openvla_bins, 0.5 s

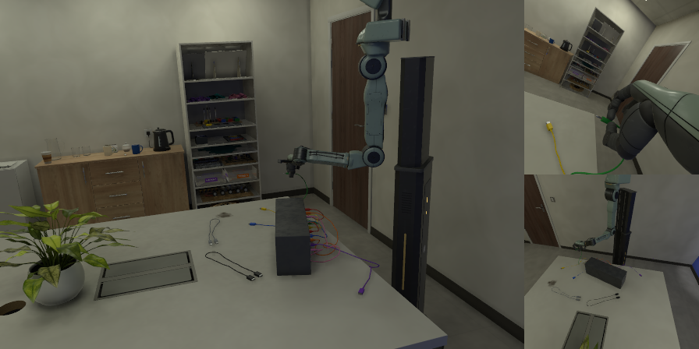R 157 -3 2181, -7 75 65, 3 -65 76, 0, tips 22 43 129, 30 64 131, 8 54 75, -13 52 68. Base. Camera 1574, -5 -96 -26

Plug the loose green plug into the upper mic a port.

162 153 113 184 162 128 0 128 128 128 128 128 128 128 128 128 128 128 128 128 128 128
